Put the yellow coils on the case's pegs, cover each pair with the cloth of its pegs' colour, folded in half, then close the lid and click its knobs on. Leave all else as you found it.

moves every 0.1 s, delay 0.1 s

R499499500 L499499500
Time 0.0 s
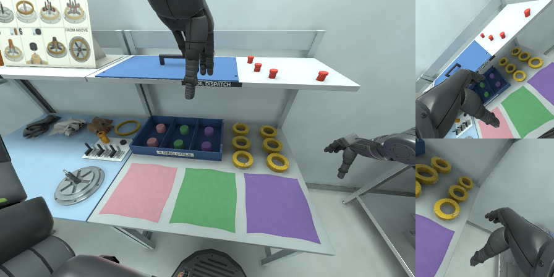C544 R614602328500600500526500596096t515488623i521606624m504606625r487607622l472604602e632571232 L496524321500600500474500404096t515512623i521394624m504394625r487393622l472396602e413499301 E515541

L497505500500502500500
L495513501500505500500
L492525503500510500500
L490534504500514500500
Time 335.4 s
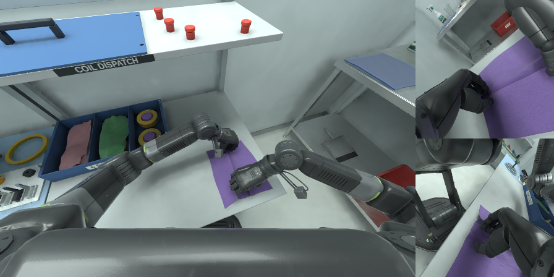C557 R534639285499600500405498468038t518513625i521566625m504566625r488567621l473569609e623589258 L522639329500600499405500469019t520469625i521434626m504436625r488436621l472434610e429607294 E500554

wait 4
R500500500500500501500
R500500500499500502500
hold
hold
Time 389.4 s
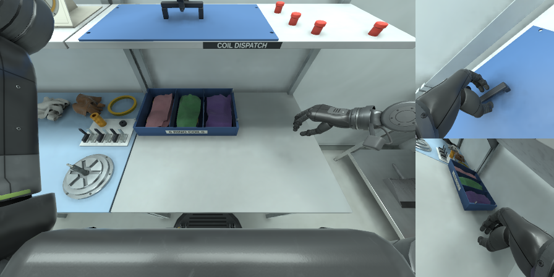C557 R584600326486598515431479570012t515533625i521560626m504560625r488561622l473563609e636548232 L482528387500600500499500400030t515476624i523433625m506431625r490460566l478461560e432510308 E500554

Lt500496500i500505500m500504500
Lt500496500i500505500m500504500
Lt500496500i500505500m500504500
Lt500496500i500505500m500504500
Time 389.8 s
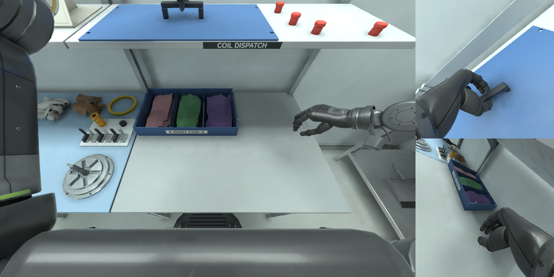C557 R584600326486598515431479570012t515533625i521560626m504560625r488561622l473563609e636548232 L482528387500600500499500400020t515472624i524439625m506436625r490460566l478461560e432510308 E500554

Lt500496500i500505500m500504500
Lt500496500i500501500m500504500
Lt500501500m500504500
Lt500501500m500504500
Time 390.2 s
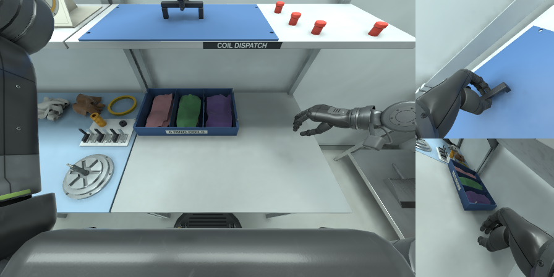C557 R584600326486598515431479570012t515533625i521560626m504560625r488561622l473563609e636548232 L482528387500600500499500400014t515470625i524441626m506440625r490460566l478461560e433510308 E500554

Lt500499499i500502499m500499500
Lt502476492i498513495m500509495r500500498l501500498
Lt505458479i496522490m499518489r500500497l501500497
Lt508449467i494528485m499525485
Lr500500497l501500497
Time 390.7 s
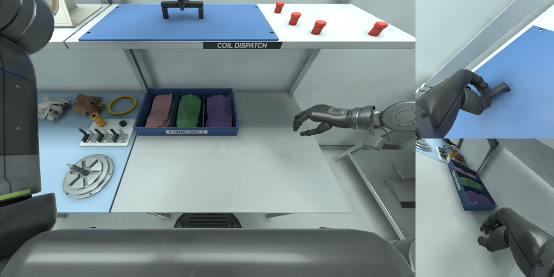C557 R584600326486598515431479570012t515533625i521560626m504560625r488561622l473563609e636548232 L483528387500600500499500400010t515467624i523442625m506442624r490460564l479461558e433510308 E500554

Lt508451468i495528485r500500497
Ll501500498
Lr500500497l500500498
hold
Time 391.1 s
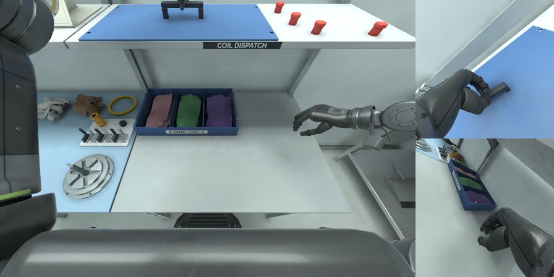C557 R584600326486598515431479570012t515533625i521560626m504560625r488561622l473563609e636548232 L483528387500600500499500400009t515466624i524442625m505442624r490460560l479461555e432510308 E500554

Lr500499497l500500498
hold
L498498499r500499498l500499498
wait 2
L498497499m499523486r500499499l500499499
L498496499
L498494499
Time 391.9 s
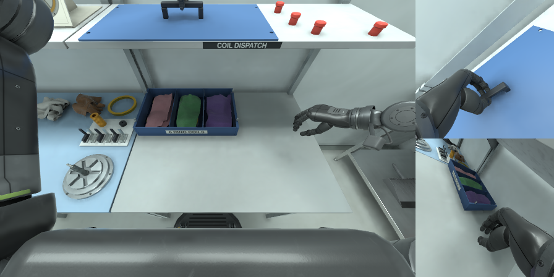C557 R584600326486598515431479570012t515533625i521560626m504560625r488561622l473563609e636548232 L482528387500600499499499400009t515466624i524442625m506442624r490458557l478459551e432510308 E500554

L498491499r499499499l500499499
L499488498
L500486497
L500486497
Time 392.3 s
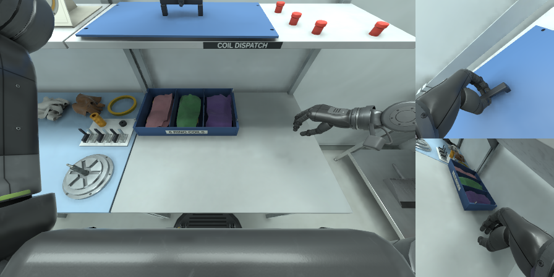C557 R584600326486598515431479570012t515533625i521560626m504560625r488561622l473563609e636548232 L482525387500600499499499400009t515466624i524442625m507442624r490458556l478458551e434508308 E500554

L499484498
L498486498
L498488498
L498492498
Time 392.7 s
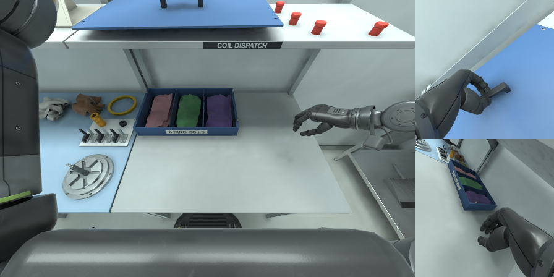C557 R584600326486598515431479570012t515533625i521560626m504560625r488561622l473563609e636548232 L482521387500600499499499400009t515466624i524442625m507442624r490458556l478458551e437507307 E500554

L498493499
L499495498
hold
hold
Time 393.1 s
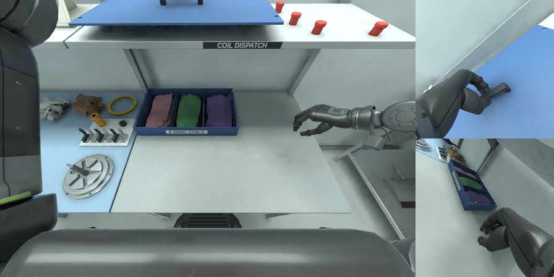C557 R584600326486598515431479570012t515533625i521560626m504560625r488561622l473563609e636548232 L482520387500600499499499400009t515466624i524442625m507442624r490458556l478458551e437507307 E500554

hold
hold
hold
hold
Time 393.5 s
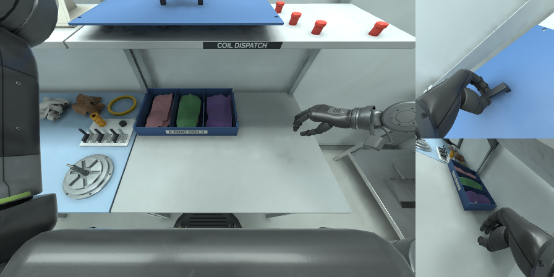C557 R584600326486598515431479570012t515533625i521560626m504560625r488561622l473563609e636548232 L482520387500600500499500400009t515466624i524442625m507442624r490458556l478458551e437506307 E500554

L499497497t509451467m498524485r500499500
hold
hold
hold
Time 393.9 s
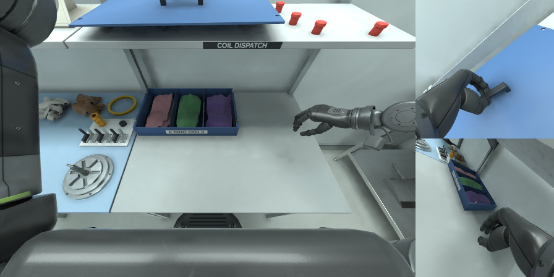C557 R584600326486598515431479570012t515533625i521560626m504560625r488561622l473563609e636548232 L482520387500600500499500400009t515466623i524442625m505442624r490457556l478458551e437507307 E500554

L498497492
L498497485e487495495
L498496476e479494492
L498495470501499500500e477493491
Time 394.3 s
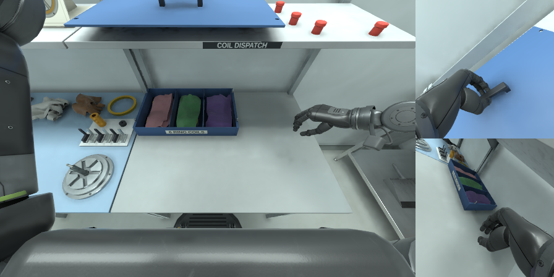C557 R584600326486598515431479570012t515533625i521560626m504560625r488561622l473563609e636548232 L482520382500600500499500400009t515466623i524442625m505442624r490457556l478458551e432505305 E500554

L498496467e476495491
L498497467e479494491
L498497468500500501500
L498497468
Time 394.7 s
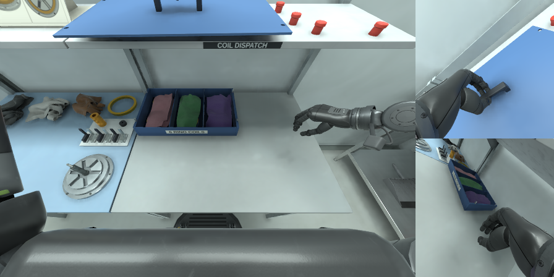C557 R584600326486598515431479570012t515533625i521560626m504560625r488561622l473563609e636548232 L482521370499600501500501400009t515466623i524442625m505442624r490457556l478458551e422503302 E500554

L498496467
L498496467500499500500
L498496467
L498496469e489493490
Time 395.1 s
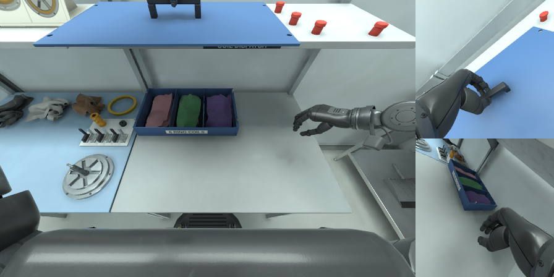C557 R584600326486598515431479570012t515533625i521560626m504560625r488561622l473563609e636548232 L481520358499600502500502400009t515466623i524442625m505442624r490457556l478458551e416502299 E500554

L499497472e491493490
L499497477500500501500
L498497484
L498497489
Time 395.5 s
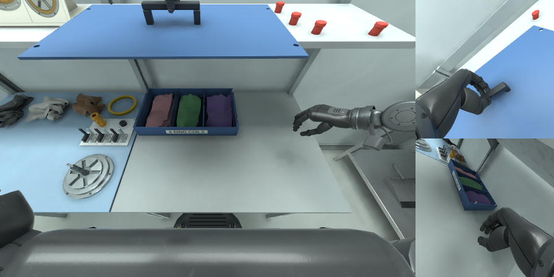C557 R584600326486598515431479570012t515533625i521560626m504560625r488561622l473563609e636548233 L481520349498600502500502400009t515466623i524442625m505442624r490457556l478458551e413500296 E500554

L499497494
hold
hold
hold
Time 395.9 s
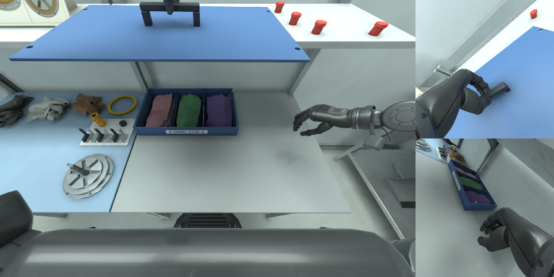C557 R584600326486598515431479570012t515533625i521560626m504560625r488561622l473563609e636548232 L481520347498600502500502400009t515466623i524442625m505442624r490457556l478458551e412500295 E500554

hold
hold
hold
hold
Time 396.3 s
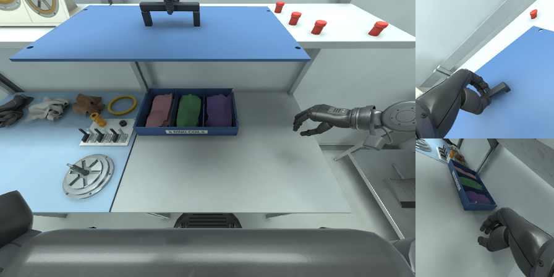C557 R584600326486598515431479570012t515533625i521560626m504560625r488561622l473563609e636548232 L481520347498600501500502400009t515466623i524442625m505442624r490457556l478458551e412500295 E500554

hold
B497500500
Lt509452468i494529484m499523486 B487500500
B472500500
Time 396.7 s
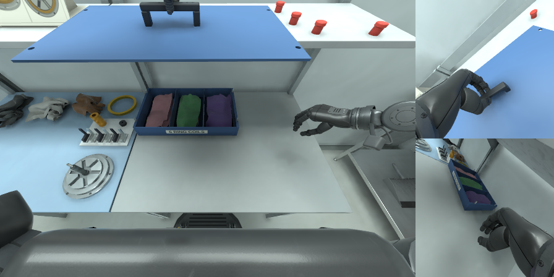C557 R584601326486598514431480570012t515533625i521560626m504560625r488561622l473563609e636548231 L481521347498600501500501400009t515466623i524442625m506442624r490457556l478458551e412500294 E500554

B458500500
B448500500
B443500500
B443500500
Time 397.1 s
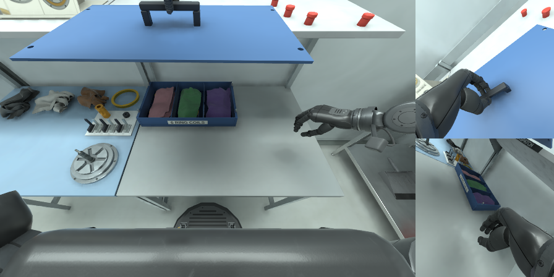C557 R584600325486598515431479570012t515533625i521560626m504560625r488561622l473563609e636548231 L481520346498600502500502400009t515466624i524442625m507442625r490457556l478458551e412500295 E500554

B449500500
B457500500
B470500500
B485500500
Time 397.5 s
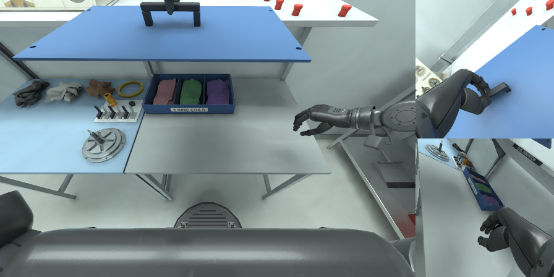C557 R584600327486598515431479570012t515533625i521560626m504560625r488561622l473563609e636548234 L481520348498600502500502400009t515466624i524442625m507442625r490457556l478458551e412500297 E500554

hold
hold
hold
hold
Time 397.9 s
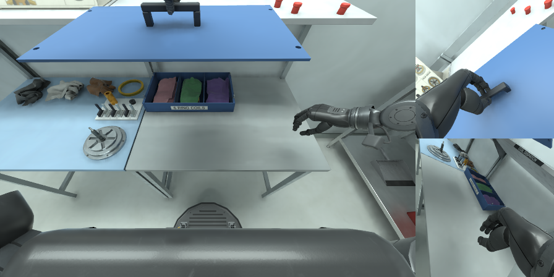C557 R584601326486598514431480570012t515533625i521560626m504560625r488561622l473563609e636548232 L481521348498600501500501400009t515466624i524442625m507442625r490457556l478458551e412500295 E500554

hold
hold
hold
hold
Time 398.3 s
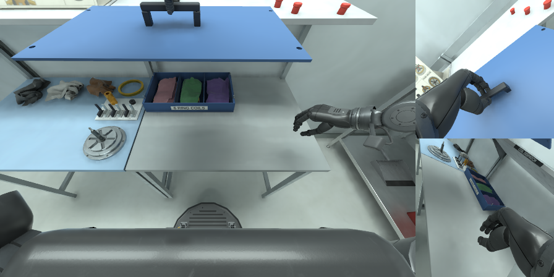C557 R584600326486598515431479570012t515533625i521560626m504560625r488561622l473563609e636548233 L481520347498600502500502400009t515466624i524442625m507442625r490457556l478458551e412500296 E500554

hold
hold
L499506498
L499516497
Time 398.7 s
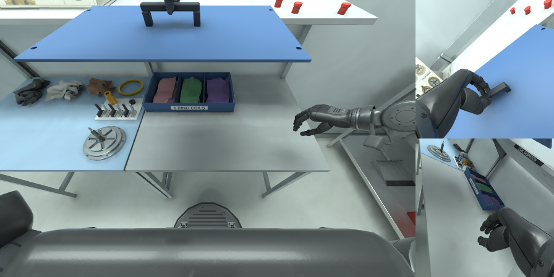C557 R584600326486598515431479570012t515533625i521560626m504560625r488561622l473563609e636548232 L481521347498600502500502400009t515466624i524442625m507442625r490457556l478458551e412500295 E500554

L499530497
L498538498
L497543498
L496543497e488516504
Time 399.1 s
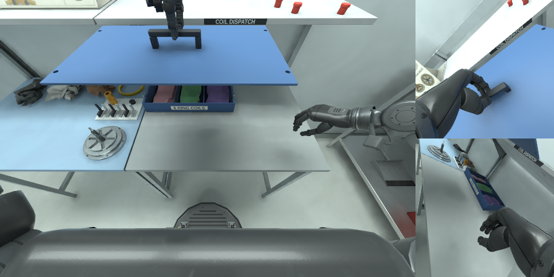C557 R584600326486598515431479570012t515533625i521560626m504560625r488561622l473563609e636548232 L481536347498600502500502400009t515466624i524442625m507442625r490457556l478458551e408507298 E500554

L493543496e487516503
L491543496e486517502
L489542496e485519502
L488542496e486520502
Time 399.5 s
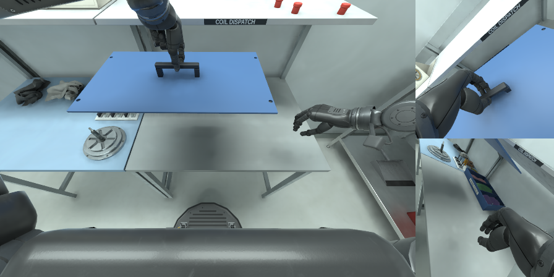C557 R584600326486598515431479570012t515533625i521560626m504560625r488561622l473563609e636548232 L478554346498600502500502400009t515466624i524442625m507442625r490457556l478458551e402514299 E500554

L487542496e486520501
L487542496e487521501
L487541496e486521500
L487541495e488521500
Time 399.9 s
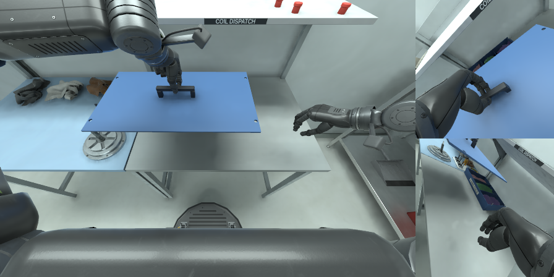C557 R584600326486598515431479570012t515533625i521560626m504560625r488561622l473563609e636548232 L474572345498600502500502400009t515466624i524442625m507442625r490457556l478458551e397522300 E500554

L487542496e490521500
L487542496e489521499
L487542496e491521499
L488540496e491522499
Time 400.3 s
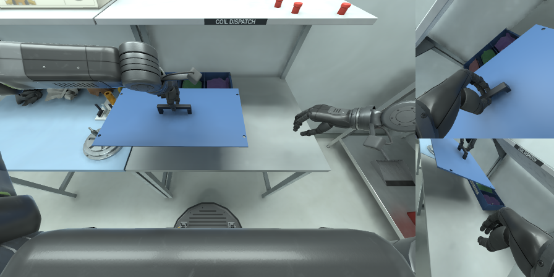C557 R584600326486598515431479570012t515533625i521560626m504560625r488561622l473563609e636548232 L469590343498600502500502400009t515466624i524442625m507442625r490457556l478458551e393531300 E500554

L490535496e492519499
L491528497e494514499
L493519498
L495512498
